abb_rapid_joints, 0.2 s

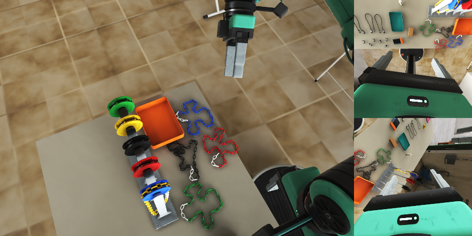R joints -22 100 41 121 -42 58 -134, 470 -282 554, 26 74 -62, 13 61 79, 92. L joints 119 26 -86 99 -61 102 -104, 498 61 593, 0 0 -100, 0 -100 0, 110. Torso joints 779. Camera 689 74 1079, -10 -45 -89, -97 23 -1
T_ROB_R: MoveAbsJ [-21.7,99.7,40.7,121.0,-42.0,57.8,-133.6], vmax, fine, tool0;
T_ROB_R: g_MoveTo 92.0;
T_ROB_L: MoveAbsJ [118.8,26.2,-85.9,98.7,-61.5,101.9,-103.5], vmax, fine, tool0;
T_ROB_L: g_MoveTo 110.0;
Set_torso [779.0];

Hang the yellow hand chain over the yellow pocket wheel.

T_ROB_R: MoveAbsJ [-23.6,95.4,39.9,121.5,-39.8,51.2,-135.5], vmax, fine, tool0;
T_ROB_R: g_MoveTo 87.0;
